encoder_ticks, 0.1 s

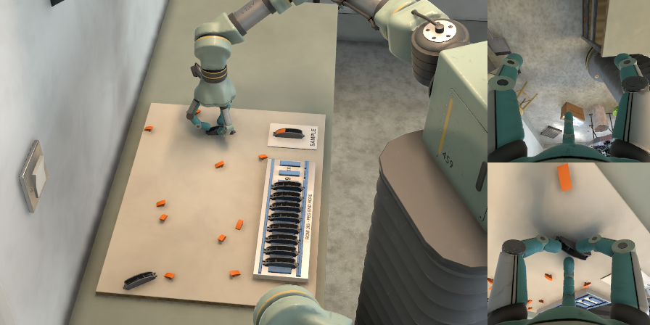R joints 79 81 -108 85 -102 69 -2, 372 -571 845, 3 9 -100, -96 28 0, 26, tips 0 -21 132, 18 10 133, -18 10 133. L joints 106 47 -97 92 -117 115 -84, 522 291 1106, 0 0 -100, 0 -100 0, 142, tips 0 82 147, 71 -41 147, -71 -41 147. Torso joints 421. Base. Camera 722 750 2113, -21 -67 -71, -95 31 -1
2942,2975,815,3011,886,2828,2021,26,0,-21,132,18,10,133,-18,10,133,3258,2587,939,3096,714,3361,1093,142,0,82,147,71,-41,147,-71,-41,147,421,0,0,2048

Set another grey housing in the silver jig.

2941,2974,814,3009,888,2828,2017,16,0,-16,132,13,8,133,-13,7,133,3258,2587,939,3096,714,3361,1093,142,0,82,147,71,-41,147,-71,-41,147,421,0,0,2048
